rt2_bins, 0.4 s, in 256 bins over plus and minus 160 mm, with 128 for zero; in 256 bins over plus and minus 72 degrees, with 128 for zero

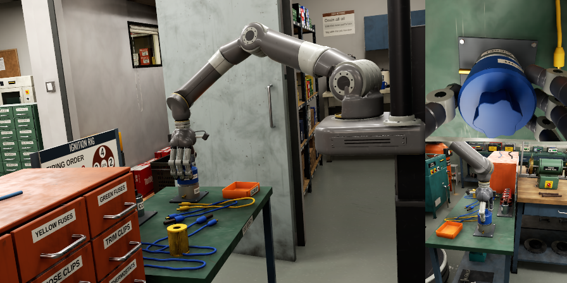R 725 -195 109, 0 0 -100, -4 100 0, 77, tips 0 -50 176, 30 40 178, 0 50 178, -30 41 178. Base. Camera -45 1403 502, 37 -91 -16, -93 -36 -9

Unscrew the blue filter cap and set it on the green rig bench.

0 128 128 129 128 128 209 151 128 128 128 128 128 128 128 128 128 128 128 128 128 128 128
